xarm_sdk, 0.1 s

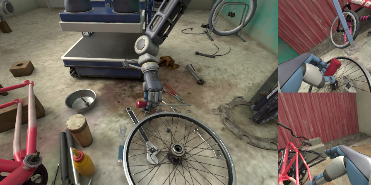R 535 -417 411, 68 61 -41, 71 -69 15, 81, tips 13 -10 103, 18 89 104, 3 90 105, -11 90 102. L 714 275 232, 36 -8 -93, -87 -40 -30, 19, tips 13 -19 105, 17 -51 106, 3 -50 106, -11 -47 103. Camera 1055 269 598, -74 -6 -67, -8 100 -1
right.set_servo_cartesian([535.4, -416.6, 411.3, 160.0, -64.3, 64.2])
right.set_gripper_position(850)
right.move_thumb(12.5, -10.3, 103.3)
right.move_index(17.8, 89.0, 104.3)
right.move_middle(3.3, 89.6, 105.3)
right.move_ring(-10.6, 89.9, 102.2)
left.set_servo_cartesian([714.3, 274.5, 232.2, -162.4, -12.3, -69.1])
left.set_gripper_position(200)
left.move_thumb(12.8, -18.7, 104.8)
left.move_index(17.5, -50.7, 106.2)
left.move_middle(3.3, -49.8, 105.8)
left.move_ring(-11.0, -46.7, 103.2)

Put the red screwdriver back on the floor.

right.set_servo_cartesian([535.4, -416.4, 411.3, 160.0, -64.3, 64.1])
left.set_servo_cartesian([686.2, 313.8, 229.9, -163.1, -10.9, -60.3])
left.set_gripper_position(37)
left.move_thumb(13.1, -40.9, 98.8)
left.move_index(16.9, -37.1, 101.3)
left.move_middle(3.7, -44.5, 103.5)
left.move_ring(-10.1, -42.6, 101.7)
